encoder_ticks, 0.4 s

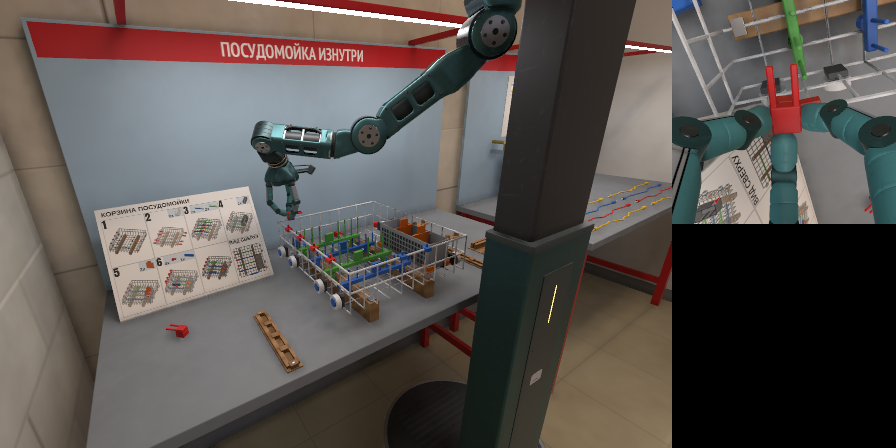R joints -59 46 52 -42 -105 -89, 407 400 205, -1 -5 -100, -75 67 -2, 12, tips 0 -16 152, 17 10 152, -6 3 147. Torso joints 828. Base. Camera -488 729 505, 82 -46 -34, -50 -87 -4
1378,2575,2637,1575,854,1037,12,0,-16,152,17,10,152,-6,3,147,828,0,0,2048

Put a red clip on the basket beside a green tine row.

1343,2573,2635,1569,879,992,0,1,-6,148,3,-1,145,-3,5,145,828,0,0,2048
